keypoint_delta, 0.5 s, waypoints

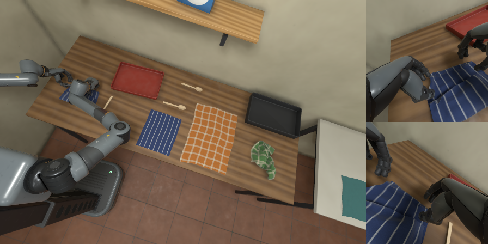R -465 1095 589, -15 99 -3, 26 7 96, 39, tips 17 19 123, 26 75 125, 6 75 125, -13 40 67. L -615 1083 619, 25 92 -30, -27 -23 -94, 35, tips 17 -21 123, 26 -73 124, 6 -73 125, -13 -40 67. Base. Camera 1146, 11 94 33, 99 -11 0

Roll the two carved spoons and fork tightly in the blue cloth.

R475517502534507504537498513t500499500i500500500m500500500r500500499 L489502511506487482508497488t500500500i500500500m500500500r500500500 B500500500
